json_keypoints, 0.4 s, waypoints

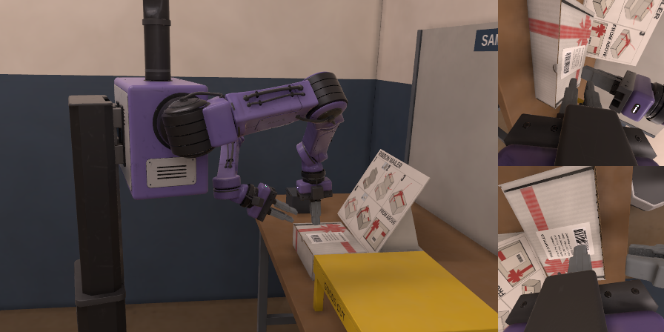R 503 1 133, 10 -3 -99, -96 24 -11, 0. L 431 21 150, 88 -22 -42, 41 -10 91, 15. Base. Camera -145 -1121 603, 35 91 -24, 93 -36 2
{"right": {"points": [491.1, 4.1, 252.1, 513.1, -1.5, 133.8, 493.8, 3.3, 131.7]}, "left": {"points": [325.3, 47.2, 201.1, 438.1, 19.6, 166.1, 423.6, 23.1, 134.3]}, "base": [0.0, 0.0, 0.000]}

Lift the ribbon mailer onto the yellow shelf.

{"right": {"points": [491.4, 2.7, 251.6, 513.5, -2.9, 133.3, 493.8, 2.0, 131.2]}, "left": {"points": [325.6, 45.7, 200.7, 438.4, 18.2, 165.7, 423.9, 21.8, 133.8]}, "base": [17.3, -1.2, -0.149]}
